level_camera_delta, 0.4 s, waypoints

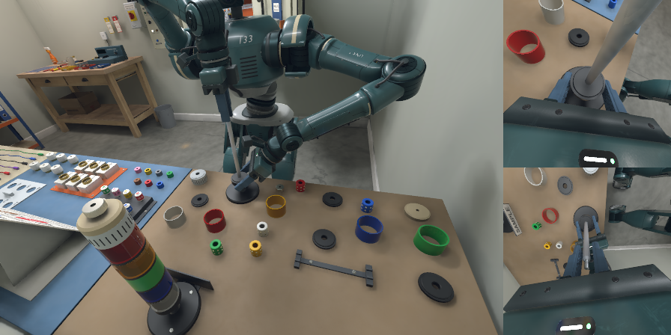R -93 230 542, 1 100 1, 14 -1 99, 20. L -92 449 540, -74 67 5, 7 0 100, 55. Base. Camera 500, -8 60 80, 99 13 0

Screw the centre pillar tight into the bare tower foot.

R500500500499391499500 L499500498500500500490 B500500500
